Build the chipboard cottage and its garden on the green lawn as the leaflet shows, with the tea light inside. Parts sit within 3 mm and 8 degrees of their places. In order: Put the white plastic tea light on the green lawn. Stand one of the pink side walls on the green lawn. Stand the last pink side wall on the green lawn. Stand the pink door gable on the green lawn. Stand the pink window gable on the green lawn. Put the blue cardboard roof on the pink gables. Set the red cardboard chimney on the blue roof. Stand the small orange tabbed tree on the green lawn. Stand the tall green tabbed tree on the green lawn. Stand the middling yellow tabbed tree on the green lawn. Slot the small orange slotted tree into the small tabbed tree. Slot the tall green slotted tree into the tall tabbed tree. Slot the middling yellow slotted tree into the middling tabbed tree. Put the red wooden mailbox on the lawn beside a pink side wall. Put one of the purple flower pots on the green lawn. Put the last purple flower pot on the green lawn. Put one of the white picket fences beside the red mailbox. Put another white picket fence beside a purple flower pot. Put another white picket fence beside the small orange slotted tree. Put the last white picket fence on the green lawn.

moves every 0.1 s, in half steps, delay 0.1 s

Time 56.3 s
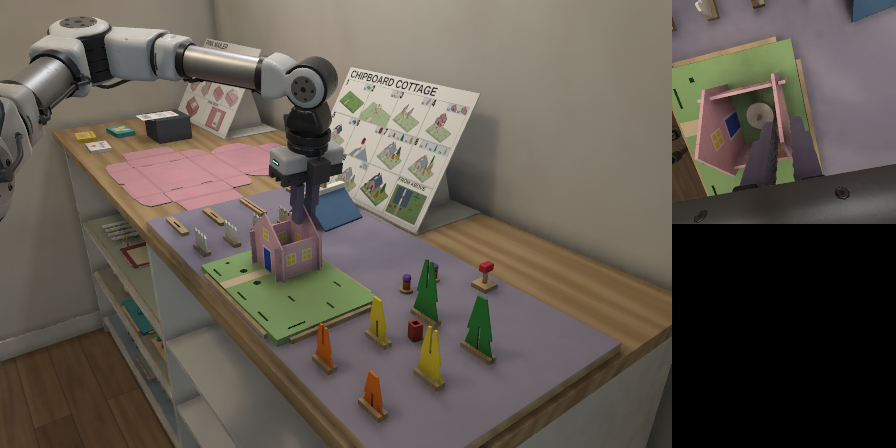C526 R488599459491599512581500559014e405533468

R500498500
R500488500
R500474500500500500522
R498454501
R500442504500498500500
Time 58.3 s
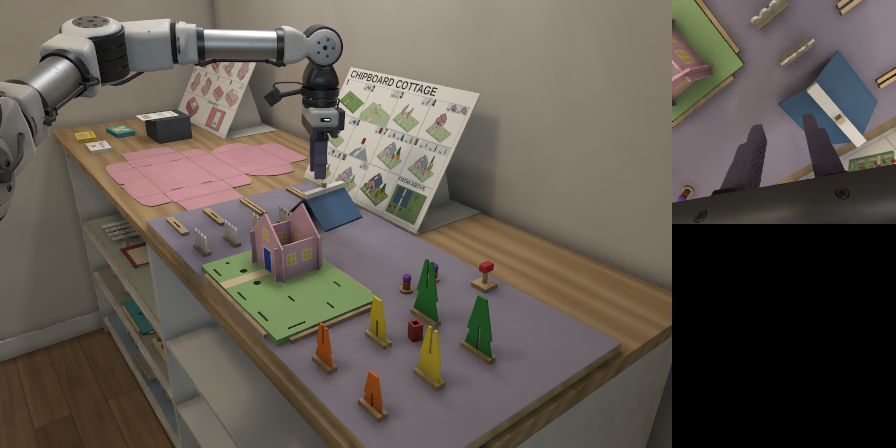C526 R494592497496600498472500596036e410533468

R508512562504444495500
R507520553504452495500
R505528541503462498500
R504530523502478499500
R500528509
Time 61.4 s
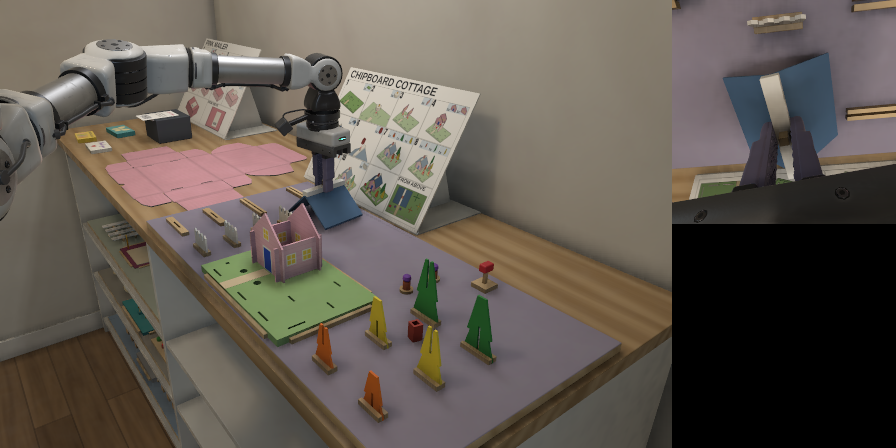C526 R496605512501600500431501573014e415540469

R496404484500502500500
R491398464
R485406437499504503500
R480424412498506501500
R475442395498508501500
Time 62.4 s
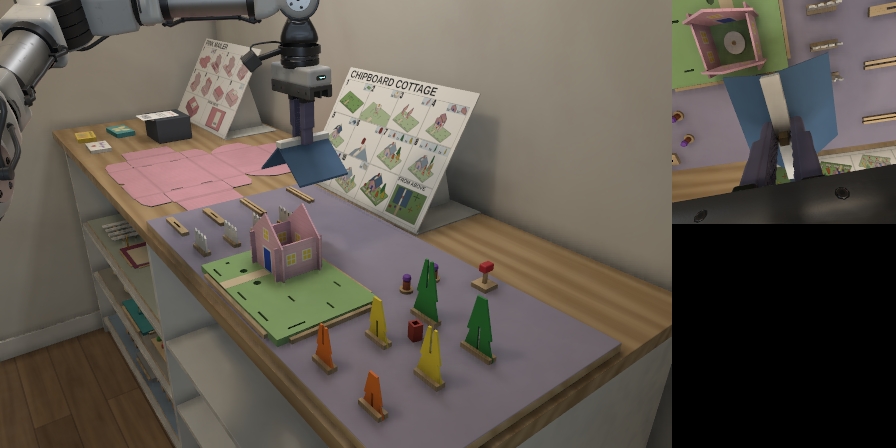C526 R487571478500600501437500578014e397520465

R476514394498506501500
R479546411498506501500
R487570445
R494576478
R501562497
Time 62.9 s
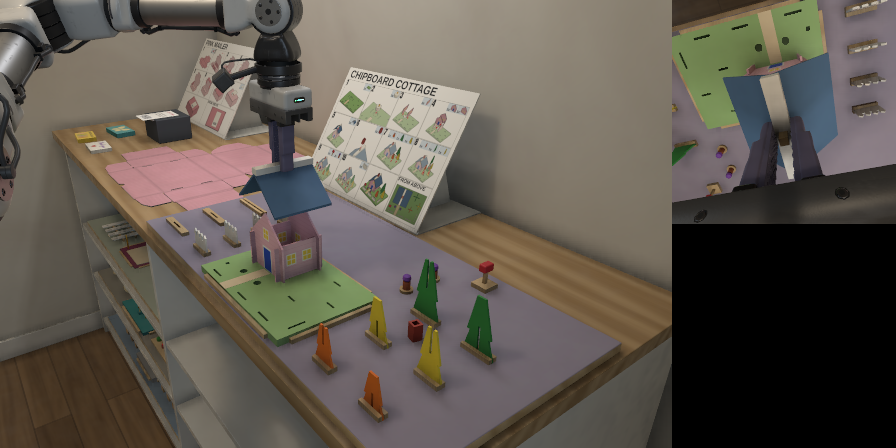C526 R481577455499600501441499581014e391521464

R502542499
R502518499
R500506500
hold
hold
hold
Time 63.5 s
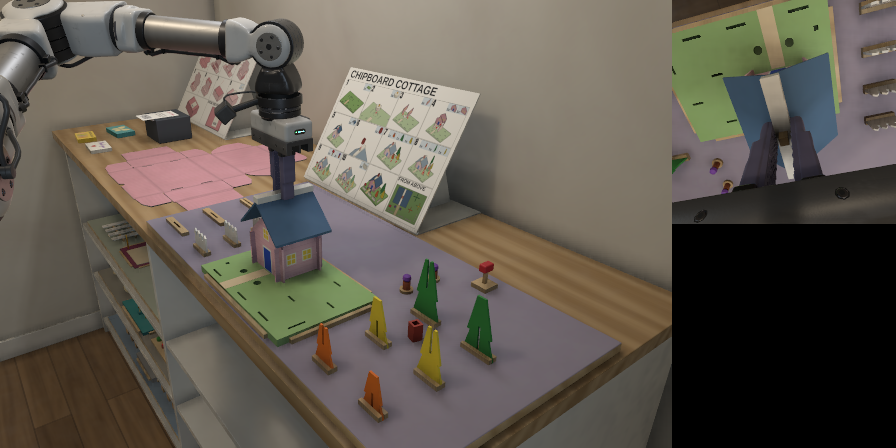C526 R481587454500600500441500581014e392525466

R500500500
R497502499499500498500
R497506499
R500510500
R502512499
R502512499
R500510500
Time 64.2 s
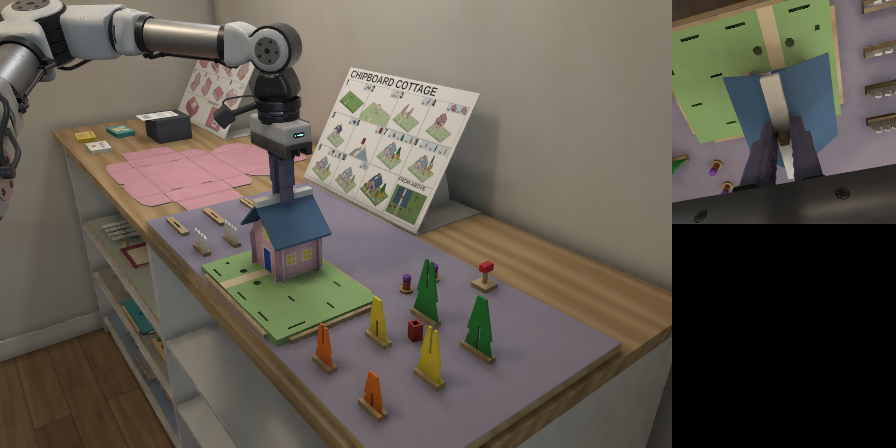C526 R481588454500600500441500581014e391526466

R500510500
R500512500
R500512500
R500508500
R500504500
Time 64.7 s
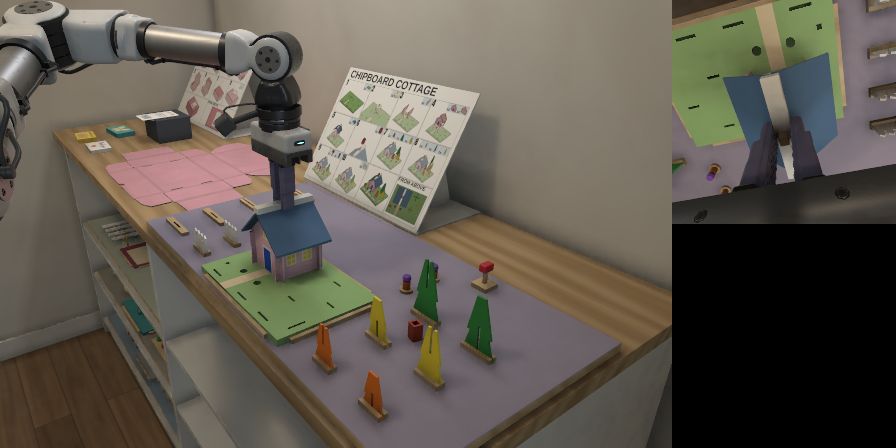C526 R481591454500600500441500581014e391527466

hold
hold
R500502500500500500512
hold
hold
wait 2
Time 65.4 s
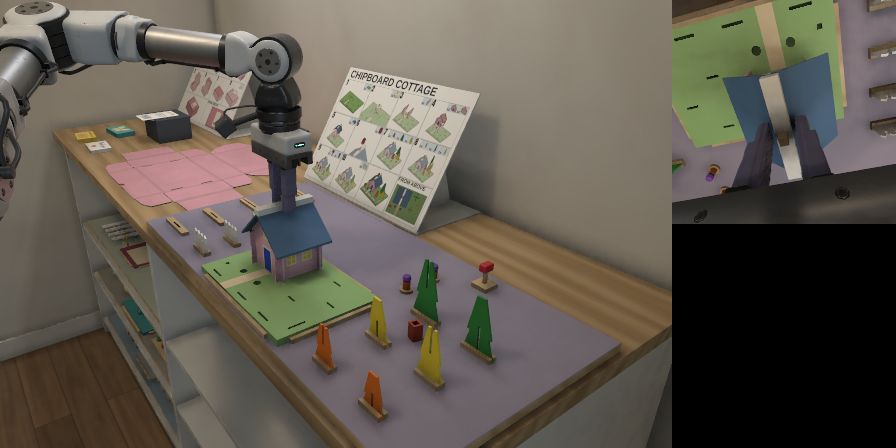C526 R481592454500600500441500581026e391527466

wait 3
R500486500
R500470500500500500510
R502446499
R510436490
R541460463500504500500
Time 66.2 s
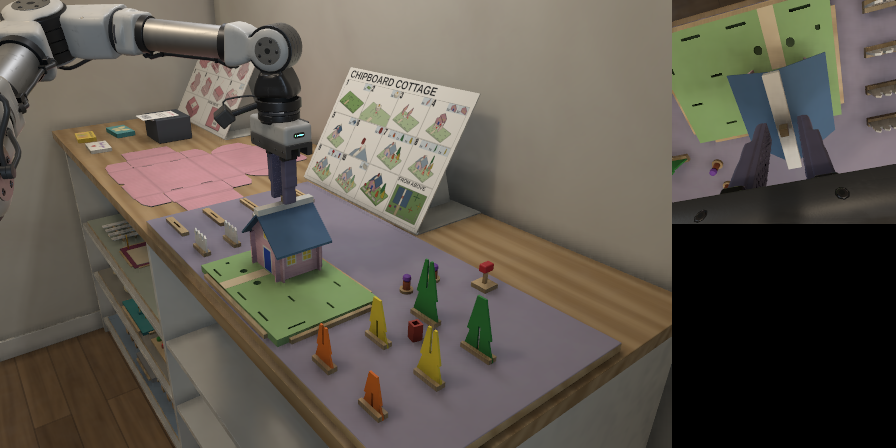C526 R481587454500600500441500581033e391525466

R572500432500510500500
R589532415500512500500
R591542414500512500500
R589546415500510500500
R591546414500510500500e618524488
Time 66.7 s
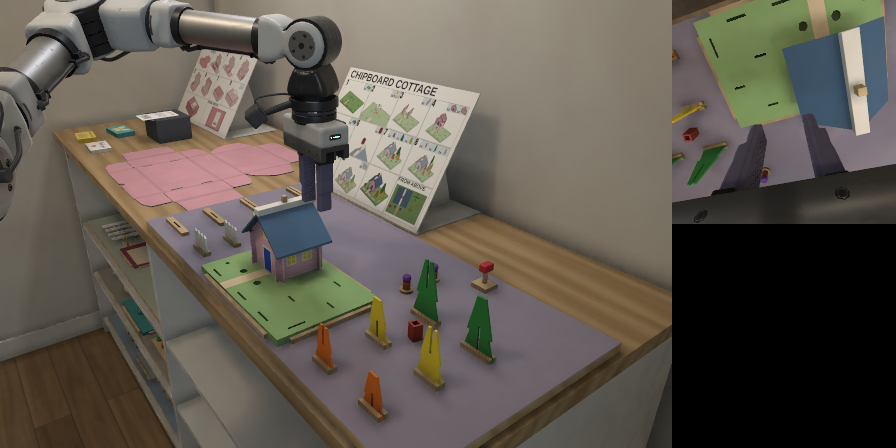C526 R497586438500600500447500585036e411523465

R591546414500510500500e620528480
R591546414500512500500e618530472
R589546415502512499500
R586550417502512499500
R568560434
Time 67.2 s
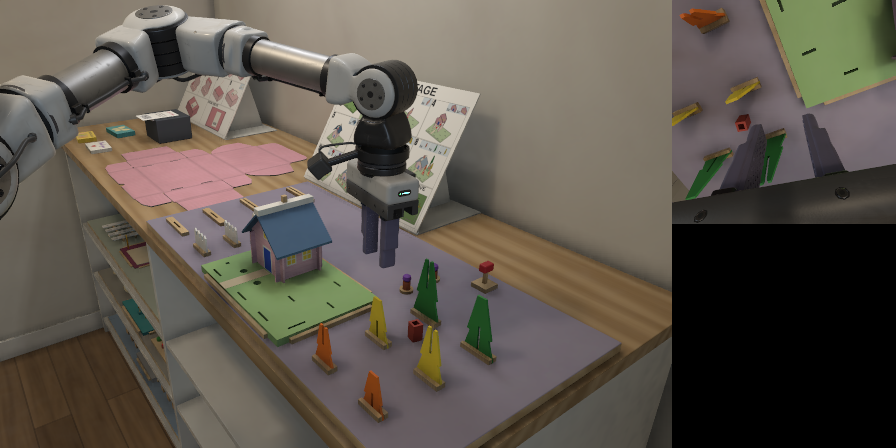C526 R518596419499600500455500589036e441529459

R546566455499506498500
R523558480
R509540495
R500520500
hold
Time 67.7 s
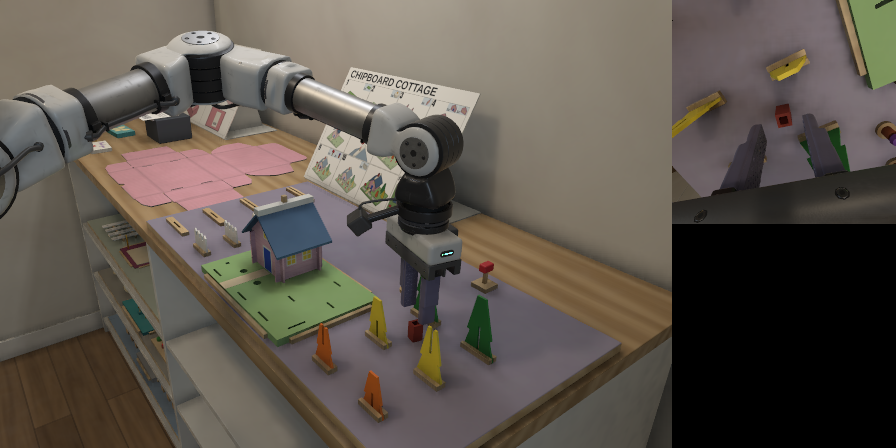C526 R530611406500600500460500592036e454537453

hold
hold
hold
R502512499
R502524499
R502532499
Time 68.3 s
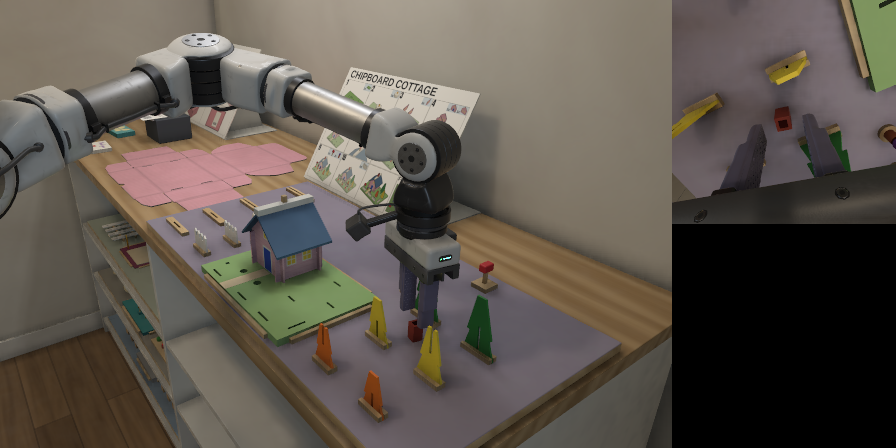C526 R530613406500600500460500592036e454538453

R500528500
R497518499
hold
R500500500
R500500500500500500475
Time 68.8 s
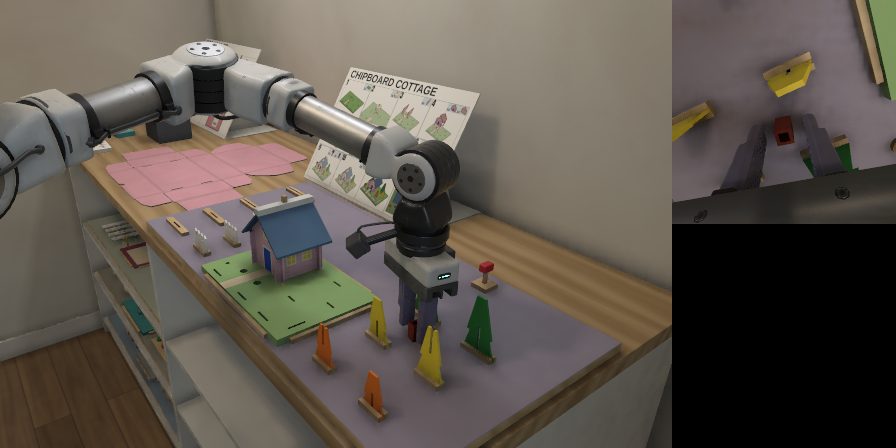C526 R530618406500600500460500591036e455541453

hold
R500500500
hold
hold
hold
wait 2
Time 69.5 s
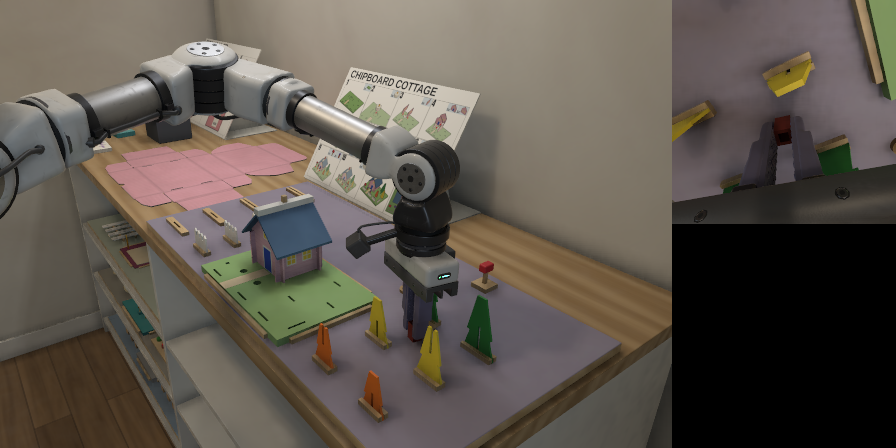C526 R530618406500600500460500591015e455541453

R500500500500500500496
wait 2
R500486500
R498472504500504500500
R480456521500518500500
R457450541500534500500
R438442561500548500500
R427442569500556500500
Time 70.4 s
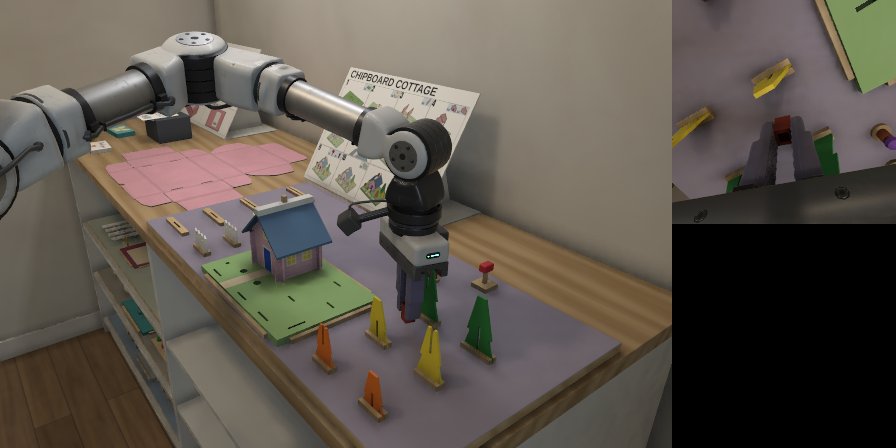C526 R526611410500600500470500596015e450536456

R422442574498560501500
R422444574498560501500
R423442576501562502500e398490528
R422442574501562502500e397490522
R422444574501562502500e400492515
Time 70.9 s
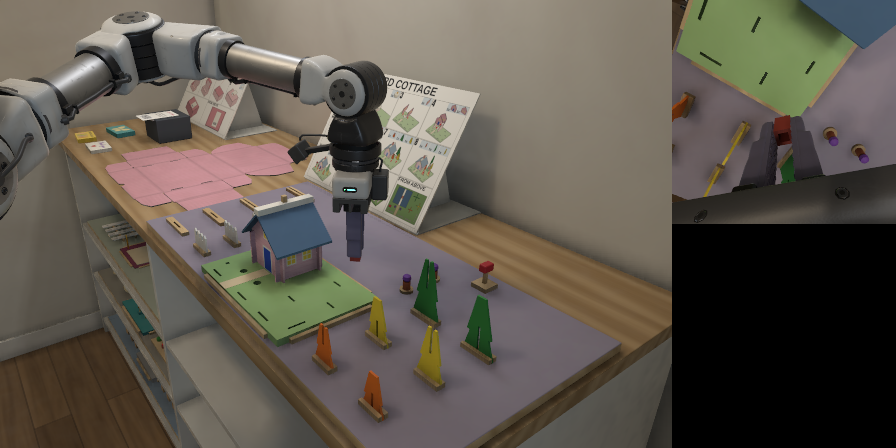C526 R508596428501600500521500598015e425531465

R422444574500562500500
R423444576500562500500
R424446573501560502500
R434462565501552502500
R445482552501542502500
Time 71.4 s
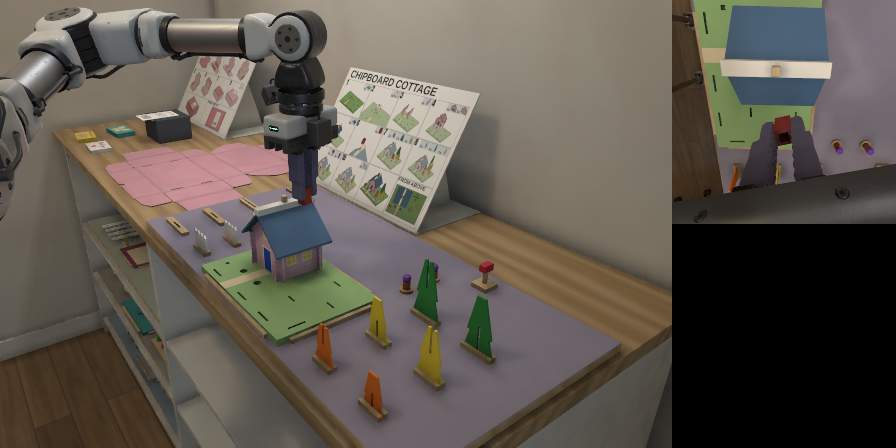C526 R488582447501600500567500574015e400529468

R469504531500526500500
R488518511
R500518500
hold
R500502500
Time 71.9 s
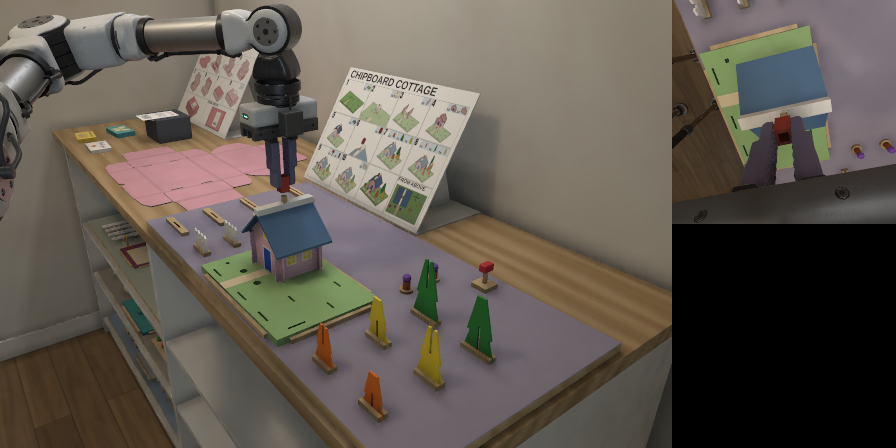C526 R481582454500600500581500559015e392532468

hold
hold
R500502500
R500504500
R502506499
R502508499
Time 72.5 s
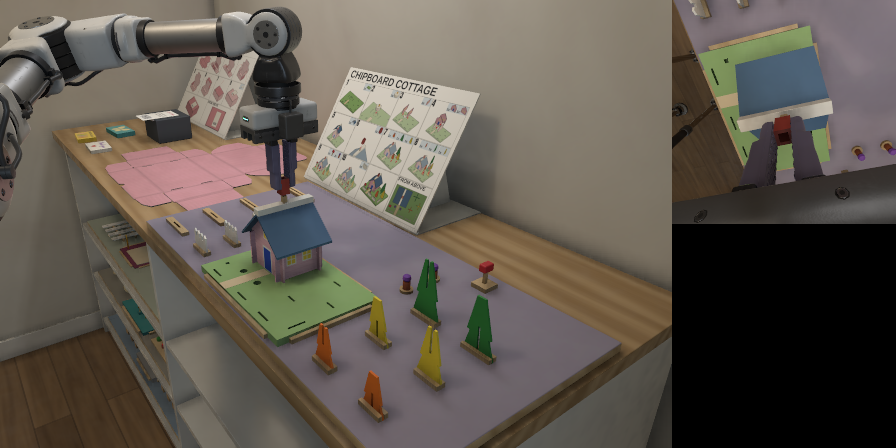C526 R481583454500600500581500559015e391532468

R500510500
R500510500
R500508500
R500508500
R500510500
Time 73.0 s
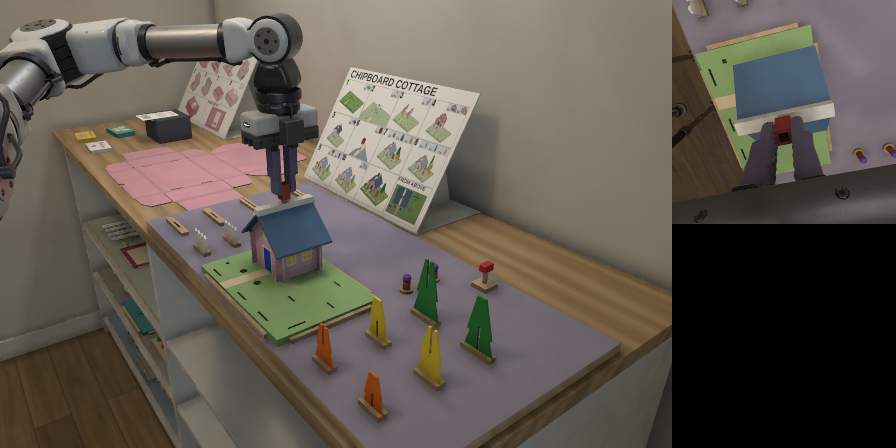C526 R481585454500600500581500559015e392533468

R500510500
R499508498
hold
R500504500
hold
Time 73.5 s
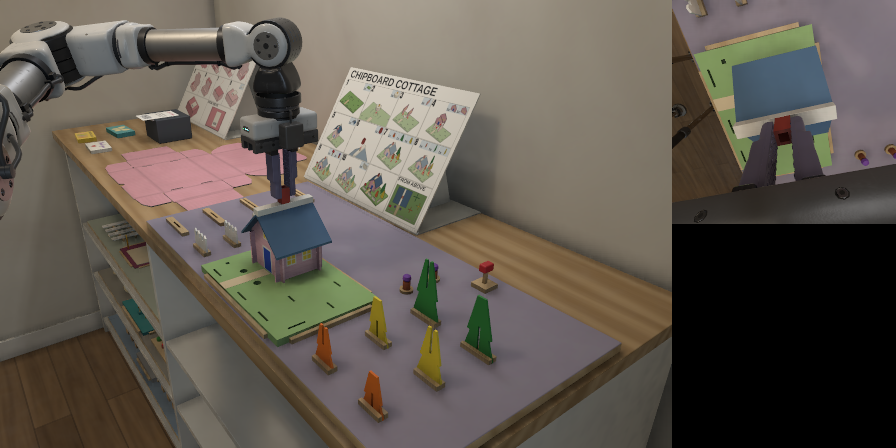C526 R481586454500600500581500559015e391534468

hold
R500500500
hold
hold
hold
R500500500500500500511
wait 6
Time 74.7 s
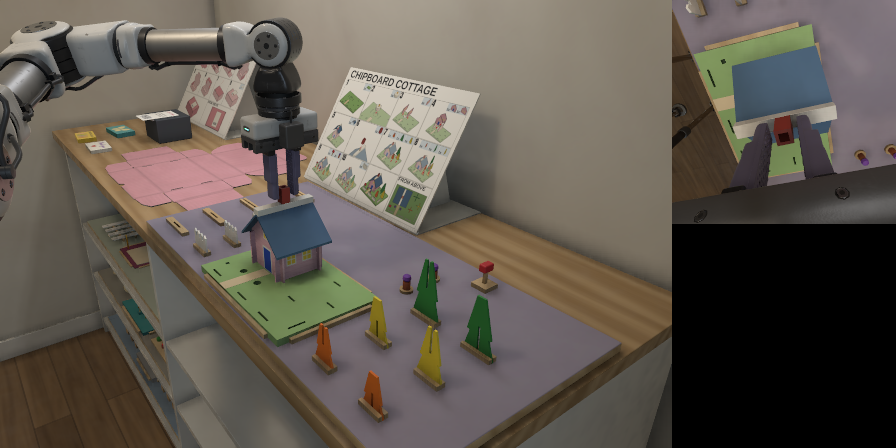C526 R481586454500600500581500559026e391534468

hold
R500488500
R502476496500500500496
R507466480
R514470455
R523492420
R531520393
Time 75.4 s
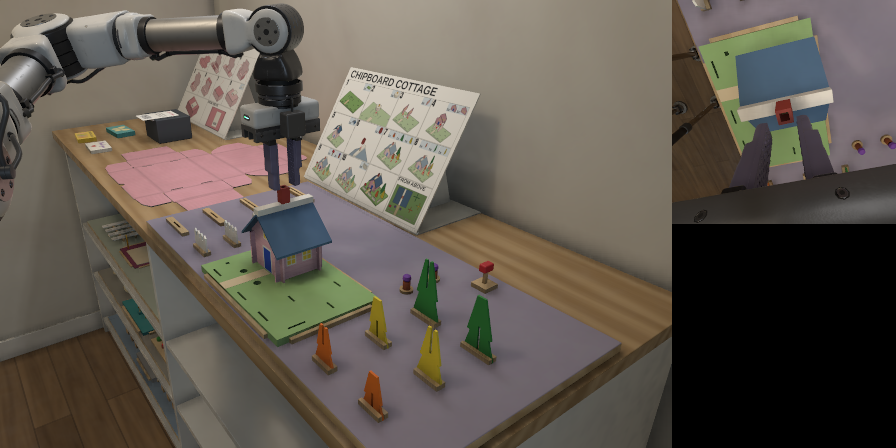C526 R482581450500600500581500559026e394531468

R536536378
R537538375
R538538377
R536538378
R536538378498500501500
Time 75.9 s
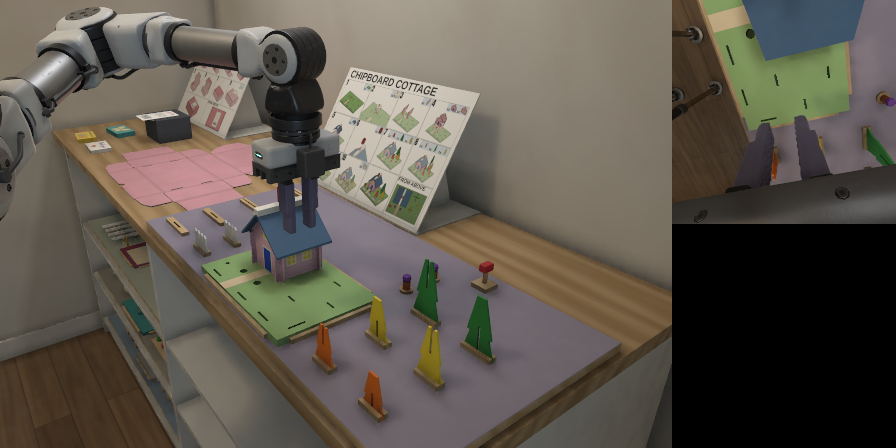C526 R491588421500600501581499559022e413529467

R535540379
R530542395
R523544415
R513542451
R505536481
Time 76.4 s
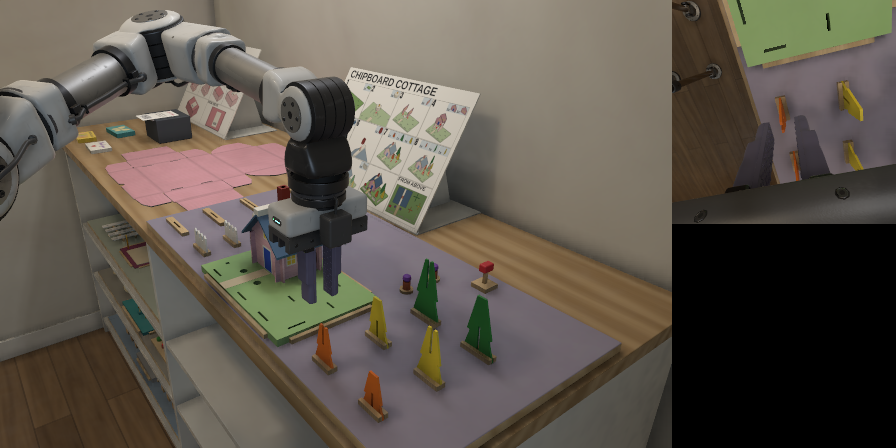C526 R498597396499600501581500559022e438530460

R500520500
hold
hold
hold
hold
R500506500
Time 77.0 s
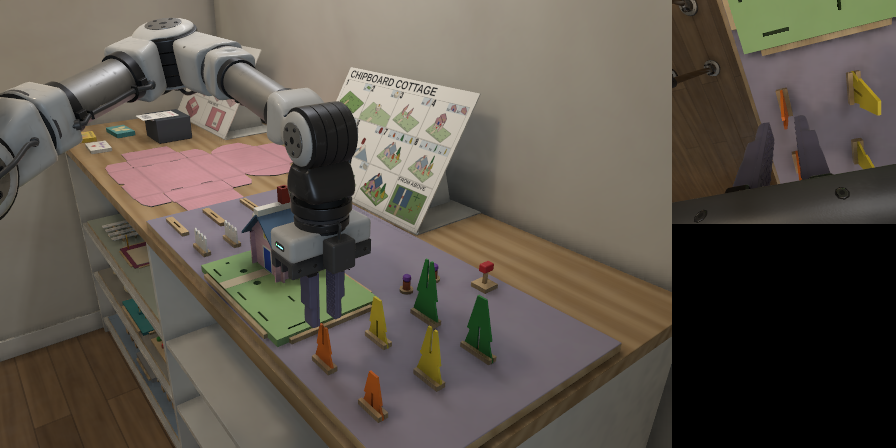C526 R499603391500600500581500559022e441533460

R502516499
R502528499
R500536500
R500532500
R500524500
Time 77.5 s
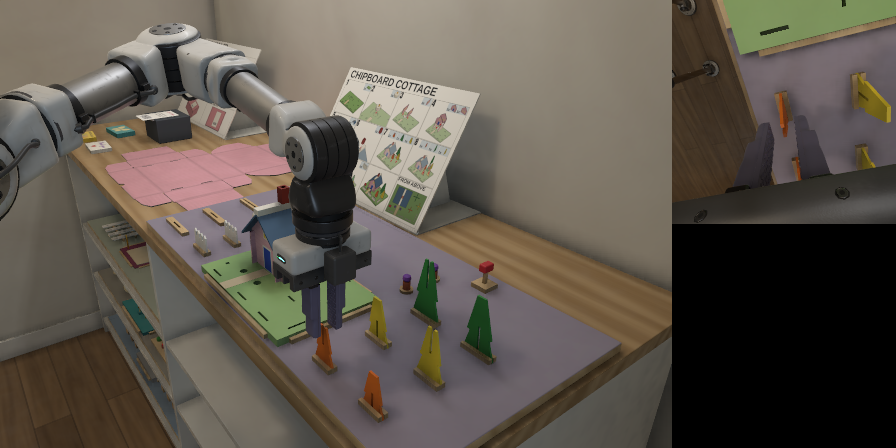C526 R499608391500600500581500559022e442535460

R500512500
hold
hold
R500500500500500500478
hold
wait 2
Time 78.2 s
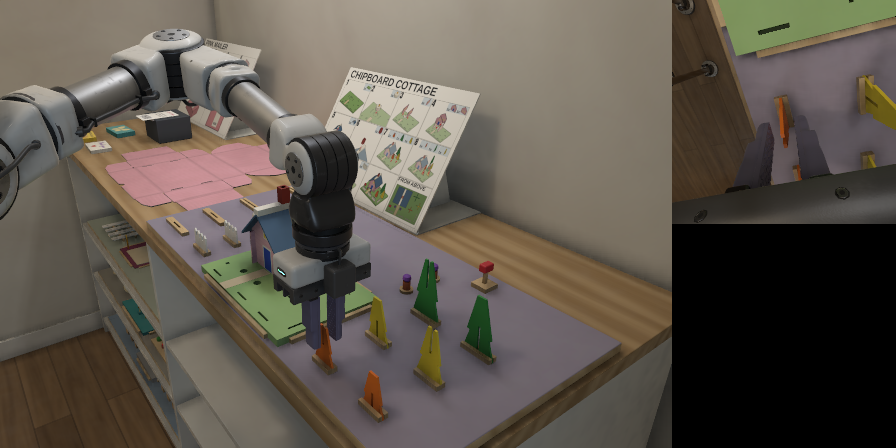C526 R499611391500600500581500559022e442537460

hold
hold
hold
hold
R500488500
R498476504
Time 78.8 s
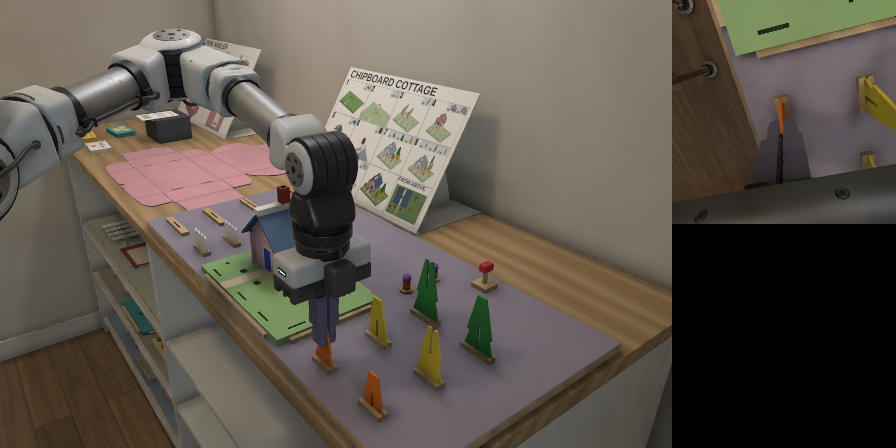C526 R499611391500600500581500559002e442536460

R491464521
R482462545
R470470577
R461482601
R455490615
